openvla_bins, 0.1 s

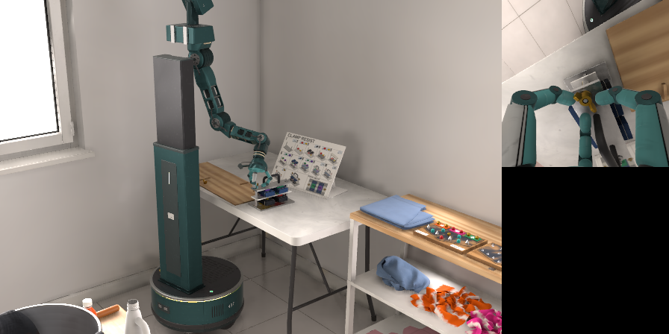R 36 105 3365, 0 95 32, 34 -30 89, 33, tips 0 -24 136, 22 13 136, -22 12 137. Base. Camera 1288, 0 -95 -32

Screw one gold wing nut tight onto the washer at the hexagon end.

128 128 128 128 128 128 43 128 129 128 127 127 128 129 128 128 128 128 128
